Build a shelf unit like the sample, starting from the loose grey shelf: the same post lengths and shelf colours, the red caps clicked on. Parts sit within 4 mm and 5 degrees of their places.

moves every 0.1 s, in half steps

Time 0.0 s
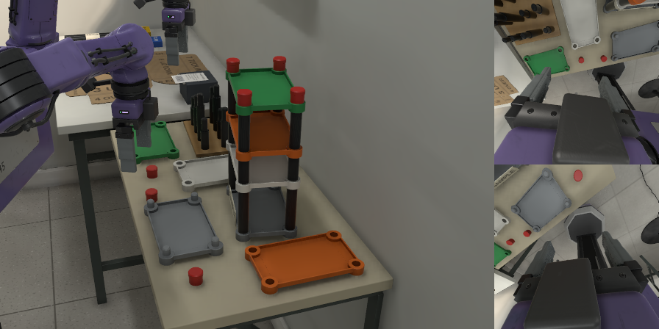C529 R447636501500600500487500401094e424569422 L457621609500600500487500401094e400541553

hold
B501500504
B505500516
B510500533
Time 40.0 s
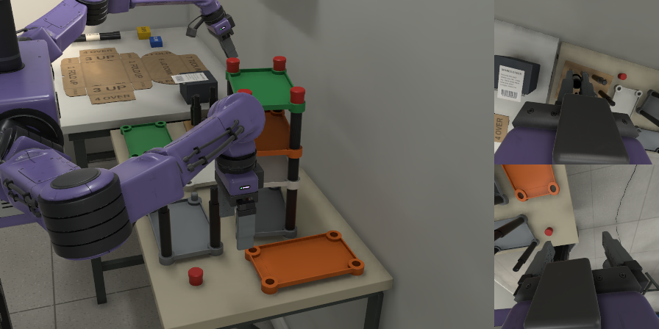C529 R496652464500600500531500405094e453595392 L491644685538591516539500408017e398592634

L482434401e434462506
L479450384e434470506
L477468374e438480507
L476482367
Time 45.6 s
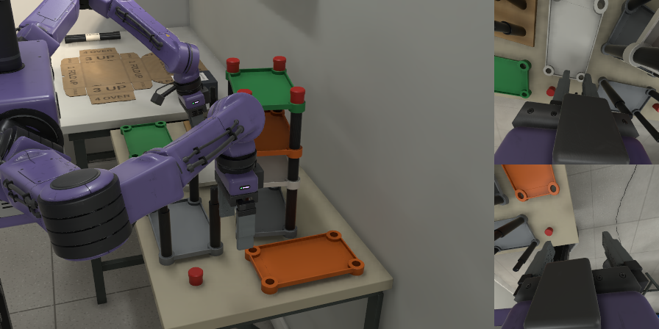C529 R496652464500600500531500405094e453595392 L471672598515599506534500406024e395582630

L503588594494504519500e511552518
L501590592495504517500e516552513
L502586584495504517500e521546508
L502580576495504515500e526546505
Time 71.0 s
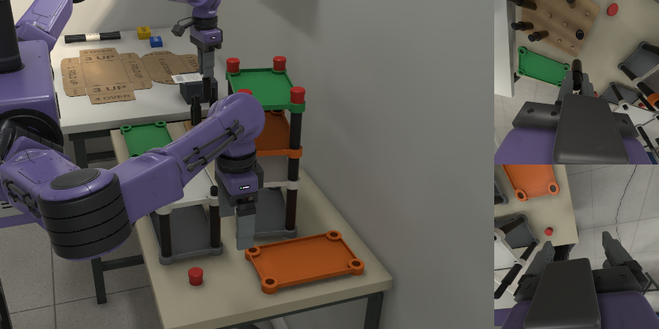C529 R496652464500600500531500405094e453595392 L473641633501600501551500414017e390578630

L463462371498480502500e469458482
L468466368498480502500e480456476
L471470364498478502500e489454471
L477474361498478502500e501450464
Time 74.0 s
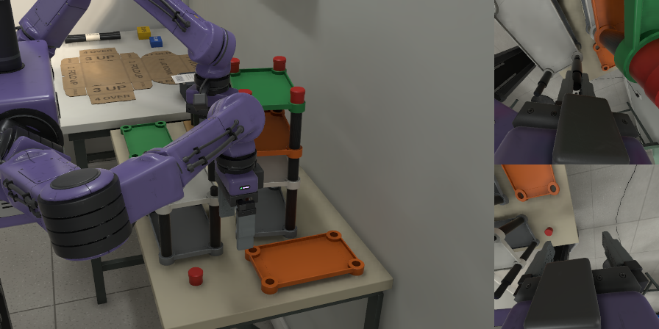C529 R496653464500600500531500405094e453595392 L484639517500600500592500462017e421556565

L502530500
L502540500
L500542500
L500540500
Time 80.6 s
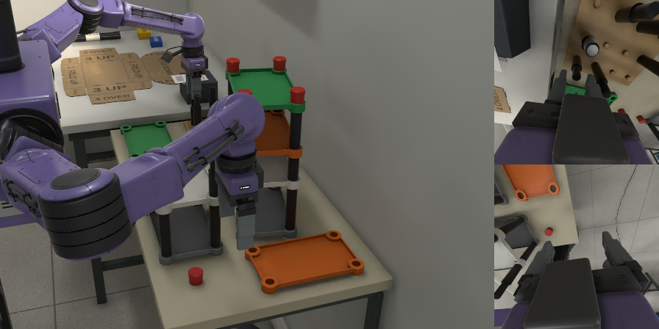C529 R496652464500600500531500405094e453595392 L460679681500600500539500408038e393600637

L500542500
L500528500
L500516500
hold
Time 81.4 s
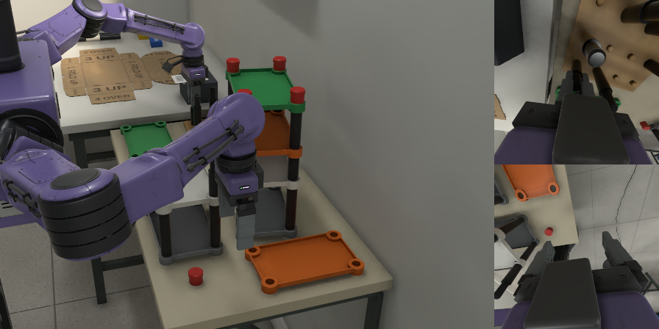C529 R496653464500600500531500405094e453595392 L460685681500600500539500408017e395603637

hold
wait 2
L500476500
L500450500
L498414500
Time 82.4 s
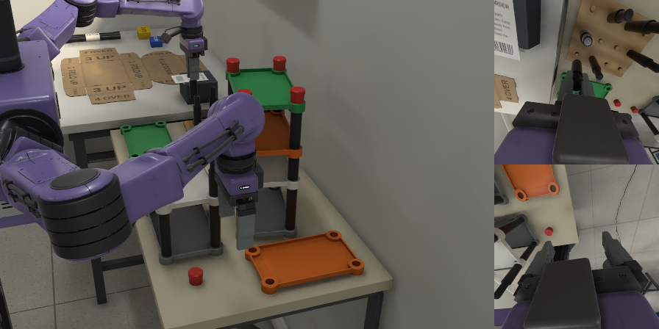C529 R496652464500600500531500405094e453595392 L460660681500600500539500408017e390595636

L497422481500502502500
L494436456500504500500
L489442431500506500500
L484448403498508500500
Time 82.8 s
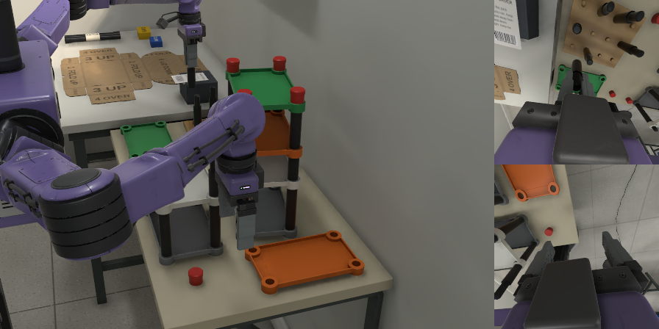C529 R496653464500600500531500405094e453595392 L459649673501600501536501407017e385591636

L483456385498510502500
L481464374498512502500e442502503
L482472370500512502500e451506503
L480476368498512502500e459508502
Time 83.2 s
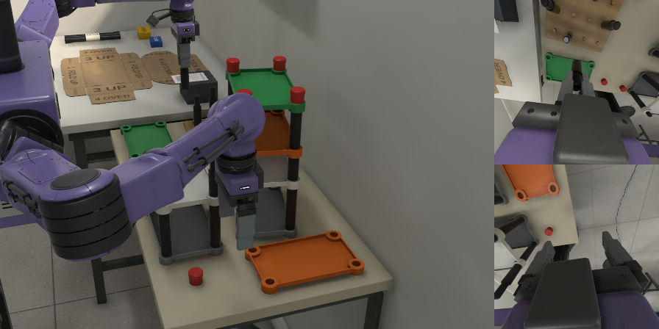C529 R496653464500600500531500405094e453595392 L457643655501600501531501405017e374590637

L480480368498512502500e469504500
L480482368498512502500
L480486366498512500500
L480488366498512500500
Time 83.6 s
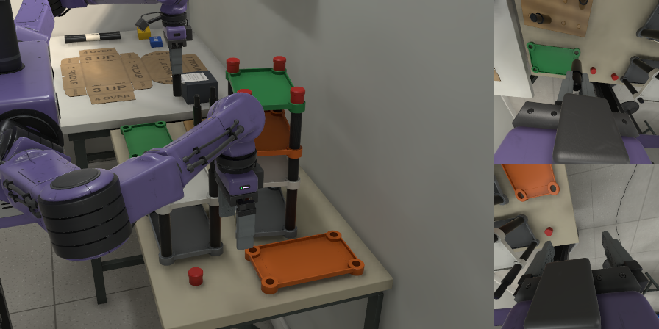C529 R496653464500600500531500405094e453595392 L453639629501600501523501403017e370590637

L480490366498512500500e502494498
L480490366498512502500e513486496
L480494366498512502500e520478494
L480494366498512502500
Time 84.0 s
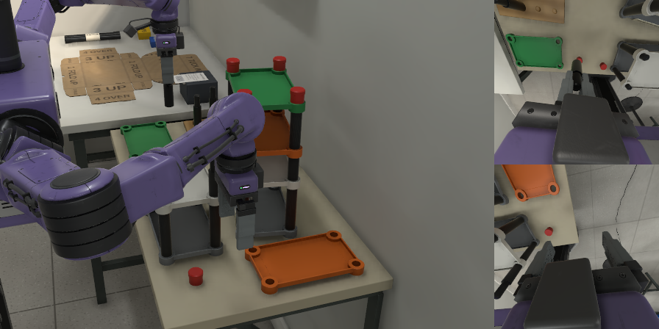C529 R496652464500600500531500405094e453595392 L450637607500600501516501401017e371587636

L480496366498512500500
L480496366498512500500
L479498366498512500500e544444472
L479500366498512502500e553442465
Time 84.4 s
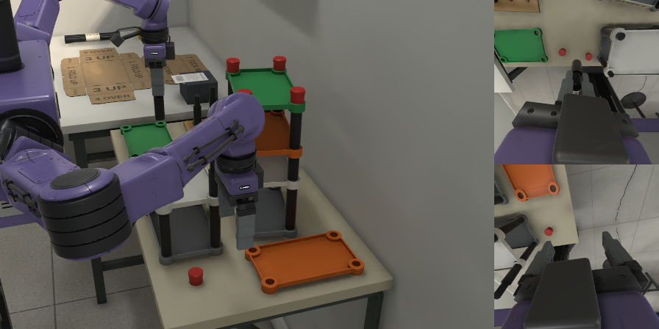C529 R496652464500600500531500405094e453595392 L446636584501600501509501400017e376578632

L480504366498512502500e558442460
L482506370498512502500e562442453
L482510379498512500500e560448450
L486512404e551462459
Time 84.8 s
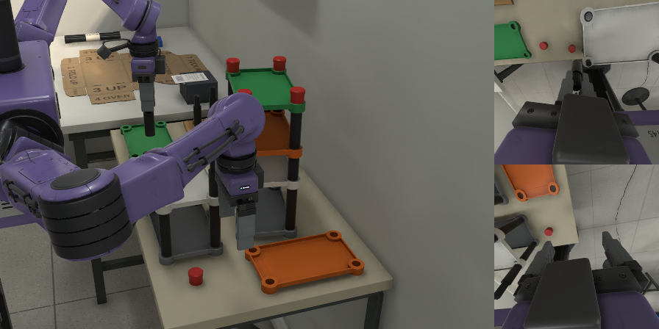C529 R496653464500600500531500405094e453595392 L443638563500600502502502400017e387568624

L488514433496506499500e538476471
L495510462e523488484
Le511496494
hold
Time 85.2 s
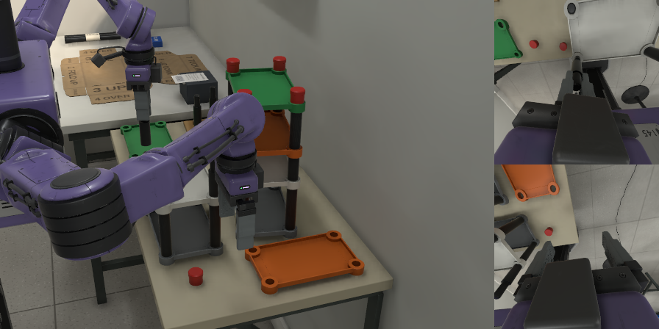C529 R496652464500600500531500405094e453595392 L442639556500600500501500400017e391564620

hold
hold
L498514498
L498530498
L498542498
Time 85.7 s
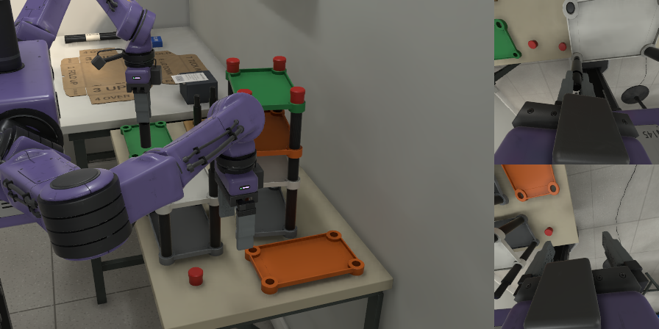C529 R496652464500600500531500405094e453595392 L442641556500600500501500400017e392565620

L500544498
L500538500
L498532500
L498520500
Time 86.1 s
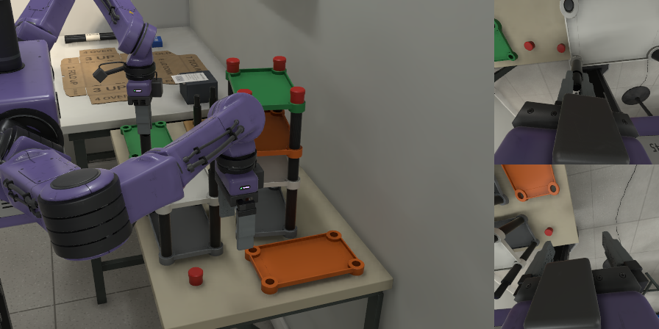C529 R496653464500600500531500405094e453595392 L442648556500600500501500400017e395566620

Le506506501
hold
hold
hold
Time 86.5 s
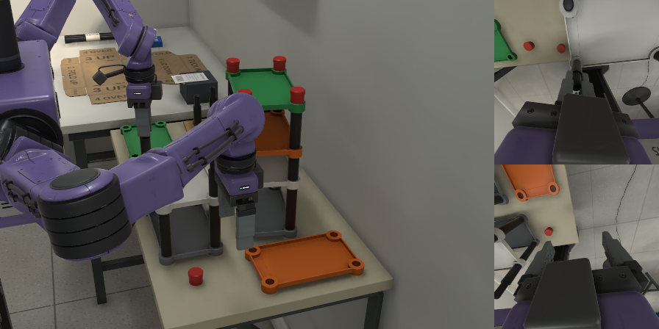C529 R496653464500600500531500405094e453595392 L442649556501600500501500400017e396566620

L500502500500500500521
hold
hold
hold
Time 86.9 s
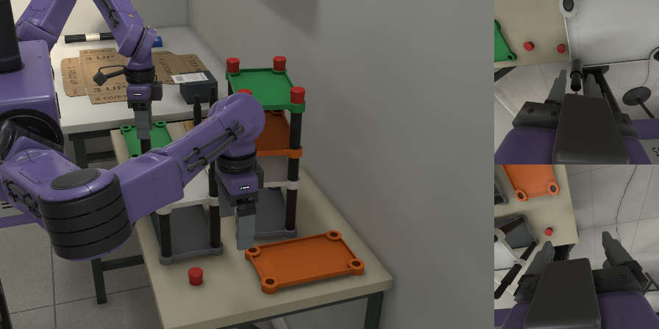C529 R496653464500600500531500405094e453595392 L442649556500600500501500400038e396566620

L500486500
L500462500
L502442502
L501434504e471490503
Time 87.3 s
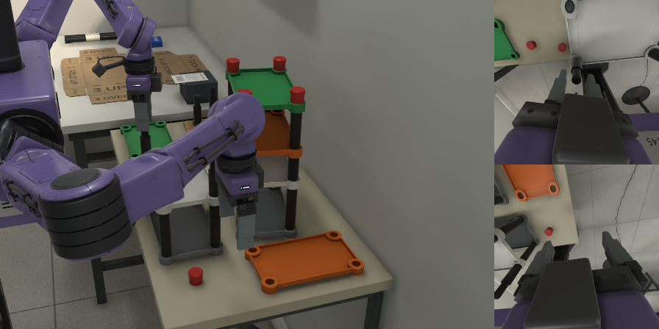C529 R496653464500600500531500405094e453595392 L442644556501600500501500400038e394565620

L508446522500498500500
L520466546500496498500
L534488578501492496500
L545502604501490496500
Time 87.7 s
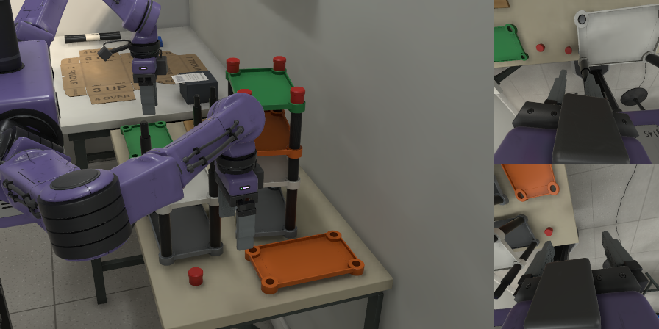C529 R496653464500600500531500405094e453595392 L446637565502600500504500400038e388567623

L553514620501488494500e469554545
L556520626503488494500e474558542
L557524629503488494500
L557526629503488494500
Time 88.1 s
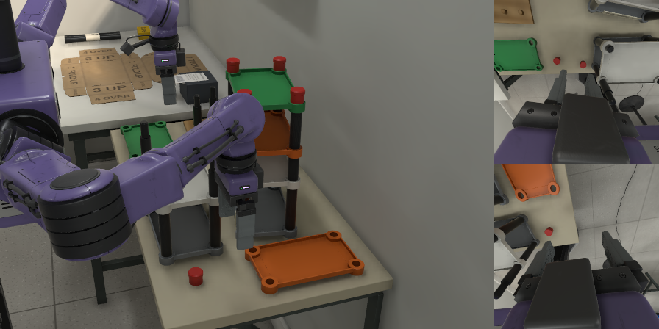C529 R496653464500600500531500405094e453595392 L456640586505600501510500401038e383576630

L555526628503488493500
L555528628503488493500
L555530628503488493500e499540518
L555530628503488493500
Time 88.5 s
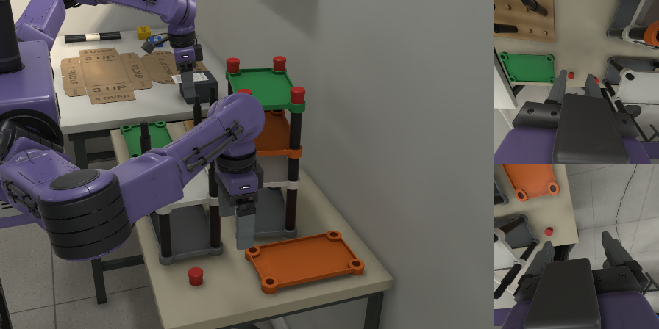C529 R496652464500600500531500405094e453595392 L465645608509600502517501402038e381583634

L555532628501488492500
L556532626501488492500
L556534626503488493500
L557534627503488493500
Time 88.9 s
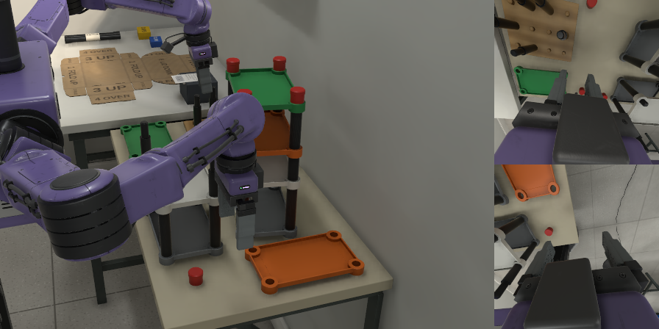C529 R496652464500600500531500405094e453595392 L475651630512599503524500403038e384587635

L557534627503488493500e543520500
L557534627503488493500e549522497
L557536627503488493500e560524493
L556538626503488493500e567528488
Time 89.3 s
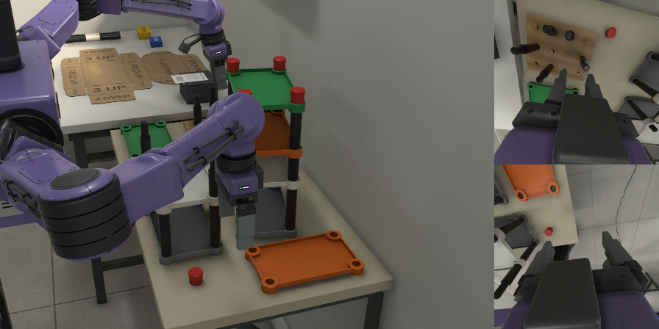C529 R496653464500600500531500405094e453595392 L483656649515599505530500405038e392590635

L556540623503488493500
L553540616503488493500
L546538600503490493500
L535534576
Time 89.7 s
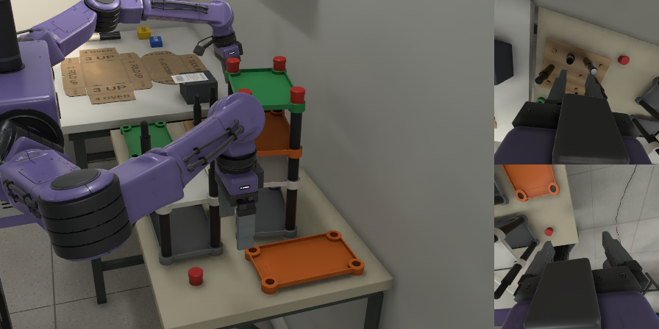C529 R496653464500600500531500405094e453595392 L492663671518598507538500407038e406597631

L522524547503496494500
L512514521
hold
L504500501
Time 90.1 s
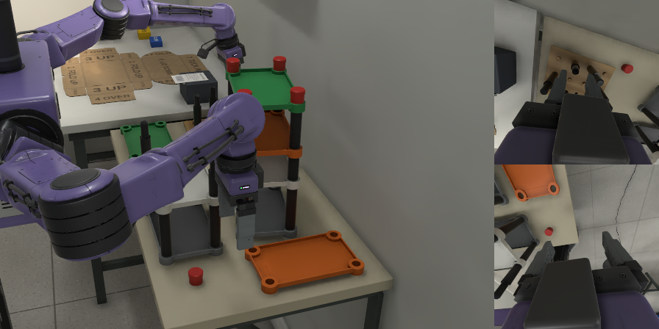C529 R496652464500600500531500405094e453595392 L494666675519598508539500408038e412601629

L502500500500500500500
hold
hold
hold
L500516500
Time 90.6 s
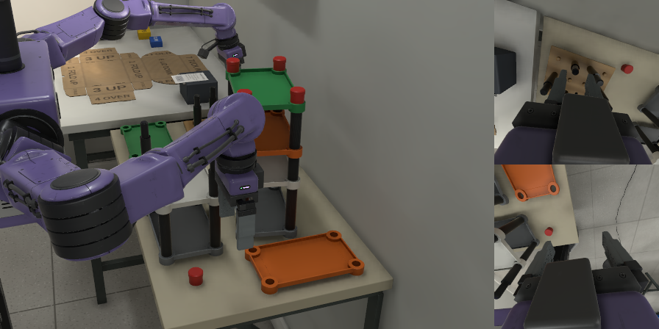C529 R496653464500600500531500405094e453595392 L495666675519598508539500408038e412601629

L500534502
L500558502
L500570500
L500570500
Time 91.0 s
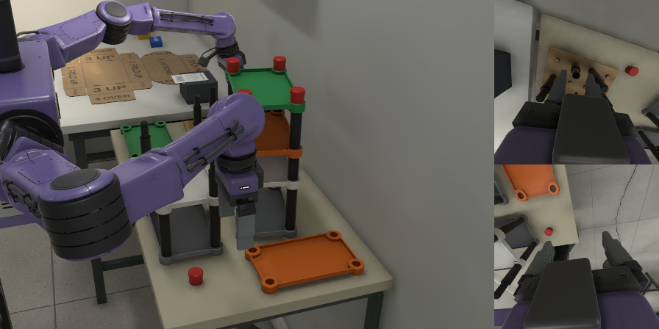C529 R496653464500600500531500405094e453595392 L495674675519598508539500408038e413605628

L500560500
L500546500
L500536500
L500522500
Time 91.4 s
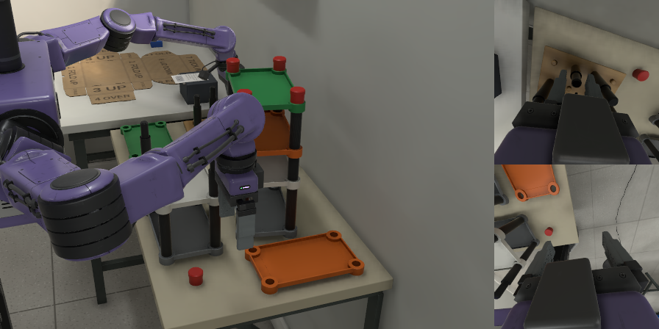C529 R496652464500600500531500405094e453595392 L495682675519598508539500408038e415609628

hold
hold
L500500500500500500462
hold
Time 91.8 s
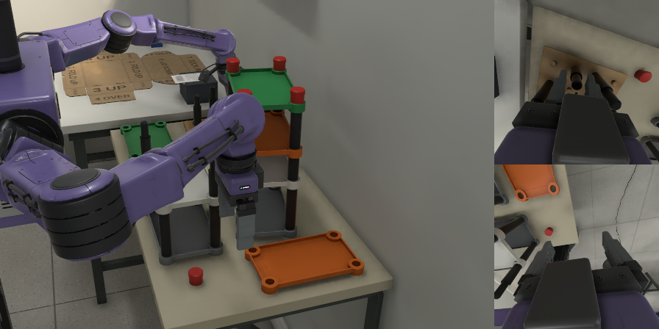C529 R496652464500600500531500405094e453595392 L495685675519598508539500408038e415610627

hold
hold
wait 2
L500476498
L500446498
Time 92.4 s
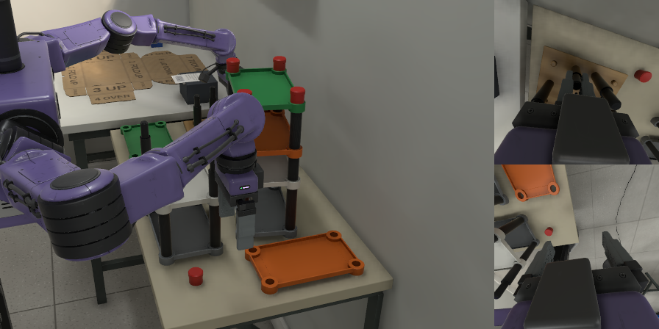C529 R496653464500600500531500405094e453595392 L495684675519598508539500408017e415610627

L498408500e478458510
L496386499e480452508
L497376495e479448504
L496380487e481448503
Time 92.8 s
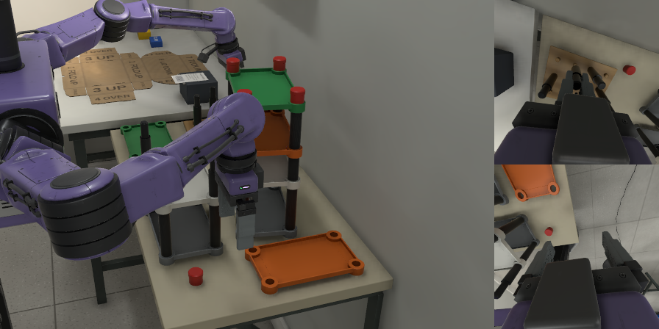C529 R496652464500600500531500405094e453595392 L494666675520598508539500408017e412601629

L492388466
L486398442
L481408417
L475420398
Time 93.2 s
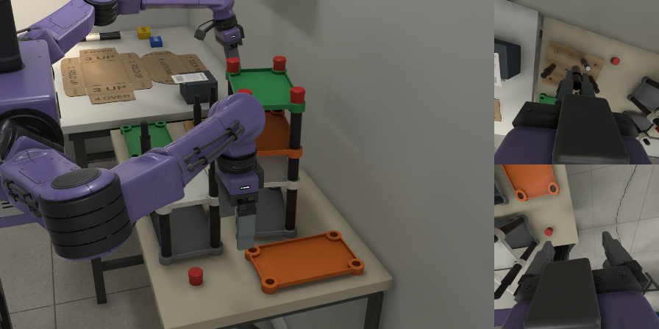C529 R496653464500600500531500405094e453595392 L493648667520598508539500408017e404591630

L471434383
L471444374e444462506
L470456370e453472503
L470462368e461474501
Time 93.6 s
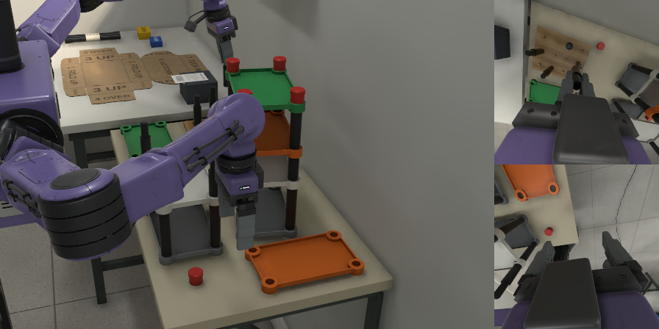C529 R496653464500600500531500405094e453595392 L488637646520598509539500408017e394584632

L468468366e468472496
L469472364e477470492
L467480363e484470489
L467484361e491468484
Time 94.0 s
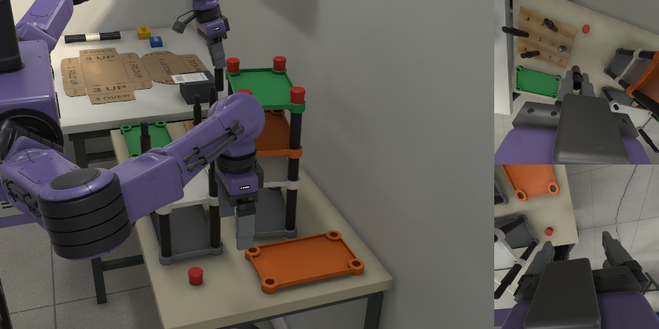C529 R496653464500600500531500405094e453595392 L483632623520598509539500408017e389579631

L467490361e499466482
L467494361e506464477
L467498361e513462472
L469502362e518460467
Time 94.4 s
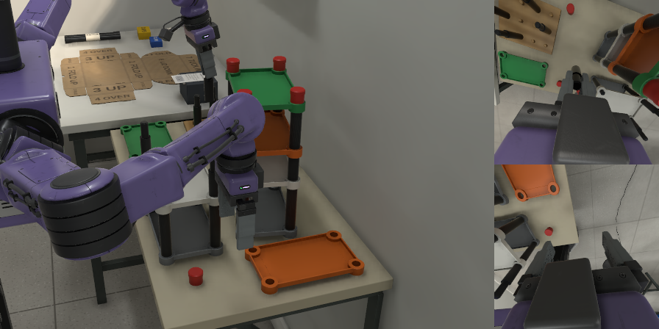C529 R496652464500600500531500405094e453595392 L477630600520598509539500408017e389572627

L469508360e525458462
L469516364e532458457
L470526370e537462456
L472534387e539470456
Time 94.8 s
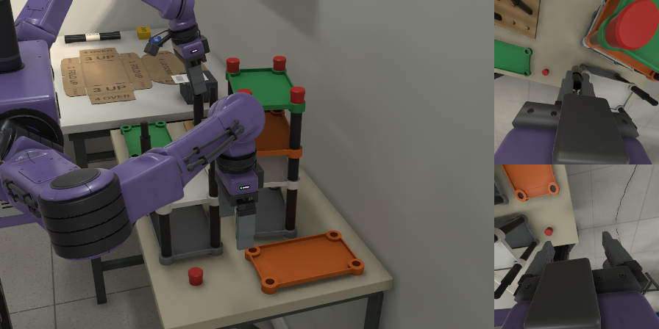C529 R496652464500600500531500405094e453595392 L472632577520598509539501408017e394565620

L481538417
L488538447
L495528475
hold
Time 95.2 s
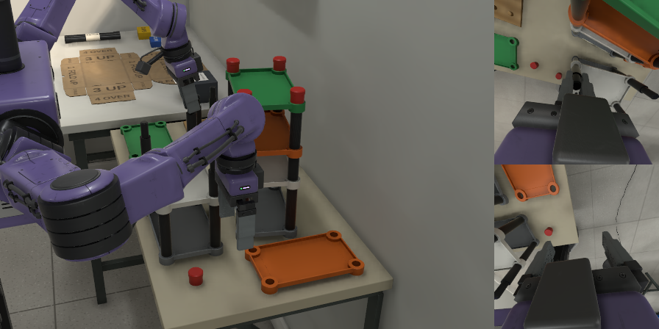C529 R496653464500600500531500405094e453595392 L469638565519598508539500408017e399562615

hold
hold
hold
L500516498
L498530498
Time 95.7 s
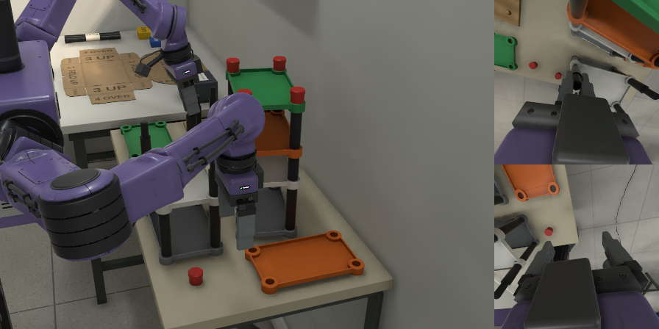C529 R496652464500600500531500405094e453595392 L469639565520598508539500408017e399563615

L498542498
L500544500e518514503
L500540500e517514505
L500532500
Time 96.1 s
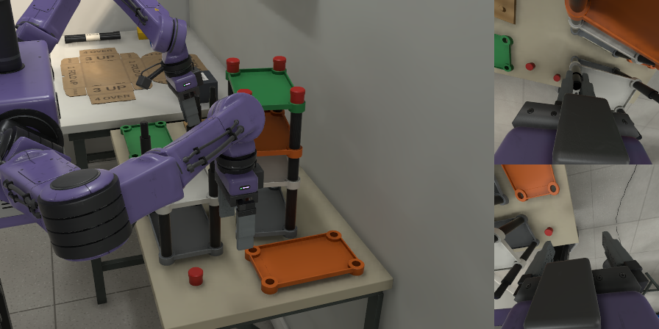C529 R496653464500600500531500405094e453595392 L469646565519598508539500408017e402564615

L498518500
L498508500
hold
hold
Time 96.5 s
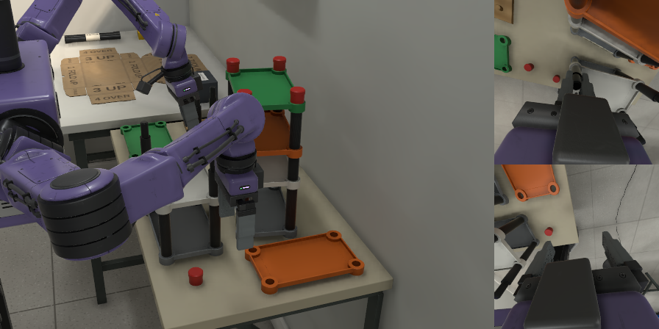C529 R496653464500600500531500405094e453595392 L469649565520598508539500408017e403565615

hold
L500502500500500502521
hold
hold
hold
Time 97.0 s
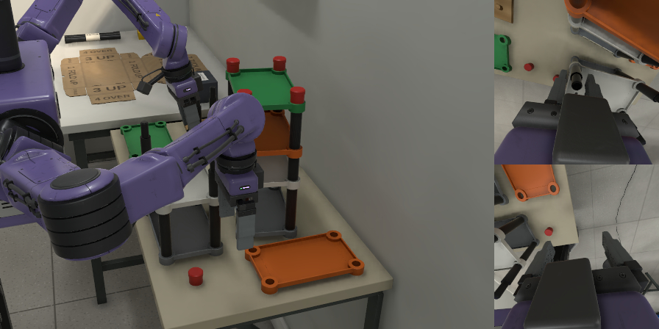C529 R496653464500600500531500405094e453595392 L469649565519598508539500408038e403565615

R507506505 L500488500
R520520512 L500466500
R538540524500500500494 L500444502
R555560535 L497430506e469488504
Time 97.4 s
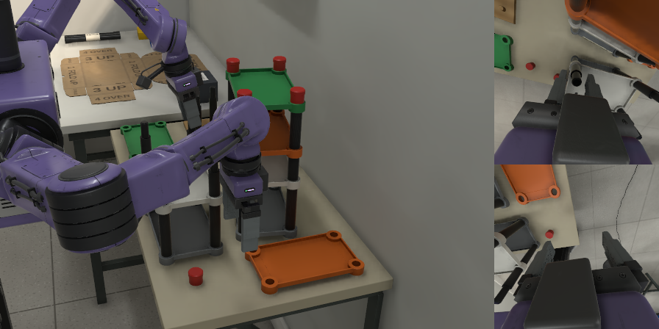C529 R499656466500600500531500405088e456593394 L469644565519598508539500408038e401563615

R567572545500500500482 L493434515498500502500
R576580551 L487450526497500504500
R578584551500500498482 L480476543497500506500
R578586551 L470504562499500508500
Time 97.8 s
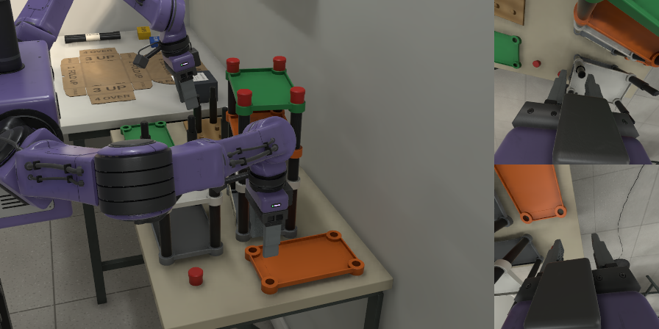C529 R511669474499600499531500405051e467591406 L467635569518598507539499408038e395563618

R576588551502502498481 L461530576496500511500e454542550
R576588551 L455552587496500511500e452558558
R574588549502500498489 L454570591495500513500e452568560
R569584546500500498500 L455582589495500513500e453572554
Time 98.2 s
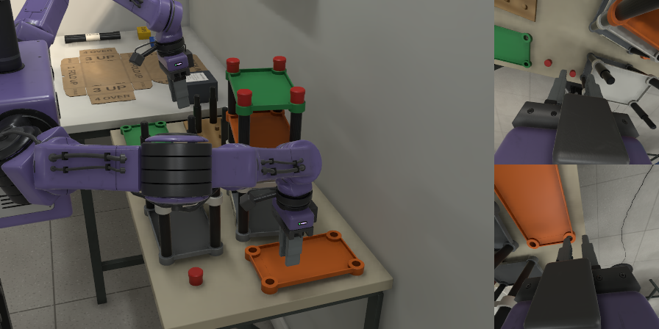C529 R524684482499600500531500405021e478596421 L460642583512599504539499408038e386572627

R556574537 L455586585496500511500e453574546
R538558525 L458588584498500512500e456576540
R522538514 L459588578498500510500
R511520506 L462588572498500510500
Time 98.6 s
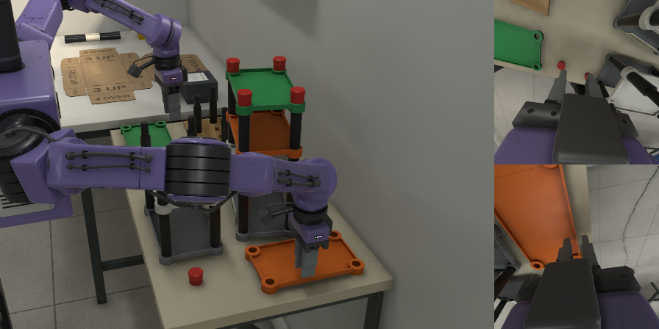C529 R532695487499600500531500405021e483603431 L453658597505600501538499408038e378586635

L468578559499500508500
L478560543499500506500
L485538526
L493518513
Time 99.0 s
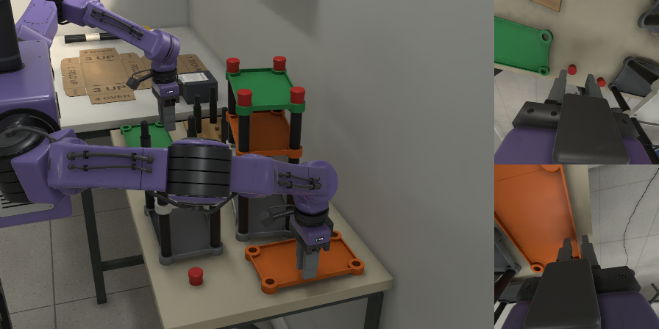C529 R532696488500600500531500405021e483603431 L448669606501600500538499408038e373594638

hold
hold
L500500500500498502500
hold
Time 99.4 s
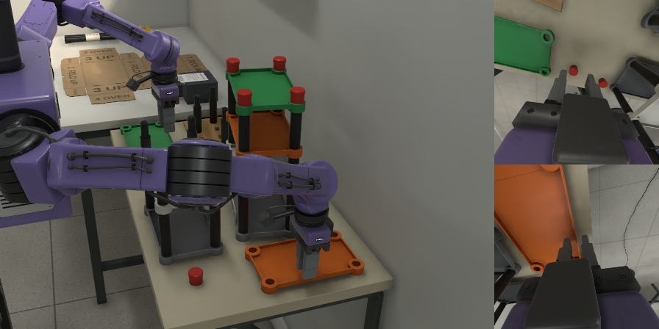C529 R532696488500600500531500405021e483603431 L448670606500600500539500408038e373594638

hold
hold
R500514502
R499526504500502500500
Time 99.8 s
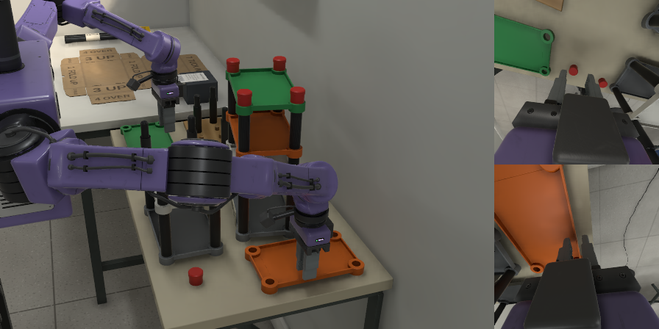C529 R532697488500600500530500405021e483604431 L448670606500600500539500408038e373594638

R499534504
R500530502
R500520500
hold
